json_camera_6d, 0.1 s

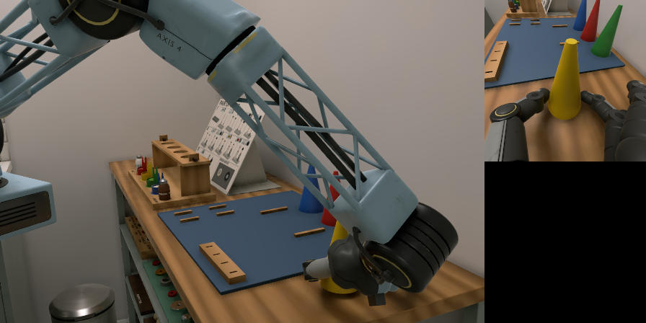R 177 192 800, -9 33 94, 99 -7 12, 54, tips 0 -40 176, 30 114 166, 0 37 178, -30 115 165. Base. Camera 411, -4 -97 -22
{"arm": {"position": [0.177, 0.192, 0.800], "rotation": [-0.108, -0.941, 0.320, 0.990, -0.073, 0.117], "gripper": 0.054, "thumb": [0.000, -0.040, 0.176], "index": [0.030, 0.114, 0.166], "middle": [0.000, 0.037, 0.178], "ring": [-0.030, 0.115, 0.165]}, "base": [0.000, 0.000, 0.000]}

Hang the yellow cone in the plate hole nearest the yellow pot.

{"arm": {"position": [0.174, 0.181, 0.805], "rotation": [-0.107, -0.942, 0.320, 0.990, -0.072, 0.118], "gripper": 0.039, "thumb": [0.000, -0.028, 0.173], "index": [0.030, 0.106, 0.171], "middle": [0.000, 0.018, 0.173], "ring": [-0.030, 0.107, 0.170]}, "base": [0.000, 0.000, 0.000]}
